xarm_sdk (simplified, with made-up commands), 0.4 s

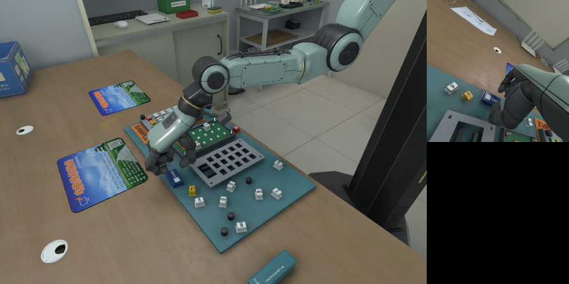R 726 205 43, -1 -1 -100, 94 33 -1, 16, tips 22 32 129, 23 81 130, 8 52 89, -13 48 80. Base. Camera 656 705 522, -6 -78 -62, -100 9 -2
arm.set_servo_cartesian([726.1, 205.3, 42.6, -179.4, 0.1, 109.4])
arm.set_gripper_position(117)
arm.move_thumb(22.4, 31.6, 128.8)
arm.move_index(23.2, 80.6, 130.5)
arm.move_middle(8.1, 52.5, 89.0)
arm.move_ring(-13.1, 48.5, 79.5)
base.move(0.0, 0.0, 0.0)

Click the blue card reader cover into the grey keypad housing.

arm.set_servo_cartesian([727.8, 207.6, 19.8, -179.9, 0.1, 109.3])
arm.set_gripper_position(116)
arm.move_thumb(22.0, 31.1, 128.3)
arm.move_index(23.3, 80.3, 130.5)
arm.move_middle(8.1, 52.8, 88.5)
arm.move_ring(-13.1, 48.5, 79.7)
